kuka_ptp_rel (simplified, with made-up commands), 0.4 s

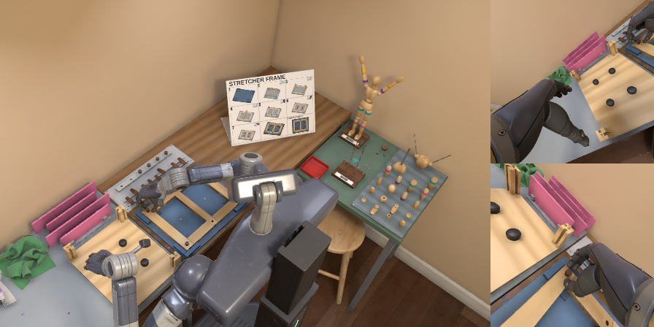R joints 25 66 -80 92 43 -68 45, 536 6 38, -1 10 -100, 93 37 3, 24, tips 14 28 124, 24 67 125, 7 66 125, -10 41 60, -22 41 54. L joints -99 -67 140 129 76 -112 27, 348 321 203, 0 0 -100, -100 0 0, 96, tips 15 12 123, 21 -106 124, 4 -106 125, -13 -107 122, -28 -104 102. Torso joints 499. Base. Camera -335 659 1571, 37 -54 -76, -76 -64 9

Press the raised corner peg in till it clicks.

R: PTP_REL {A1 -0.21, A2 1.43, A3 1.49, A4 0.84, A5 1.44, A6 -1.87, A7 -0.06}
R: GRIP(23.8)
R: SET_ring({ring_x 0.1, ring_y 0.2, ring_z 0.7})
R: SET_little({little_x 1.0, little_y -1.5, little_z 3.4})
